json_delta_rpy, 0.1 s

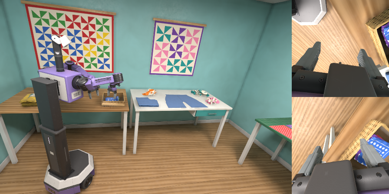R 451 -259 202, -1 11 -99, 21 97 10, 90. L 346 -98 202, 9 -6 -99, 98 -19 10, 90. Base. Camera -828 -1147 881, 86 31 -39, 37 -92 9

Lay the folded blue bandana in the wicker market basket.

{}
